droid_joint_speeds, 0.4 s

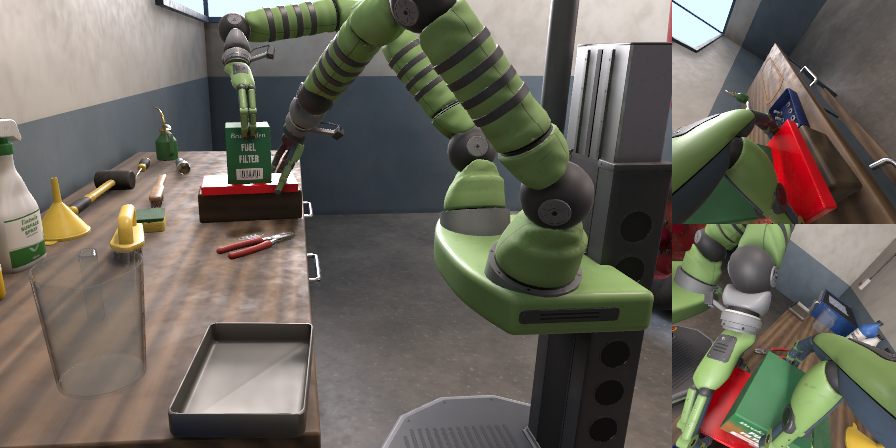R joints 4 28 14 76 11 79 -90, 619 -180 207, 0 0 -100, -12 99 0, 95, tips 15 -11 145, 23 99 144, 6 99 144. L joints -24 38 21 106 -60 16 -3, 555 -178 81, 42 3 -91, -10 99 -2, 118, tips 15 25 141, 23 -115 140, 6 -116 140. Torso joints 391. Camera 511 1137 374, -7 -95 -29, -100 8 0

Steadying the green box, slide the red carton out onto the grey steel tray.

[-0.01, 0.00, 0.00, -0.05, 0.00, 0.05, 0.03, 0.32, 0.000, 0.000, 0.000, 0.000, 0.000, 0.000, 0.000, 0.000, 0.000, 0.00, 0.00, 0.00, 0.00, 0.00, 0.00, 0.00, 0.06, -0.001, 0.003, 0.001, 0.000, 0.000, 0.000, 0.000, 0.000, 0.000, 0.000]
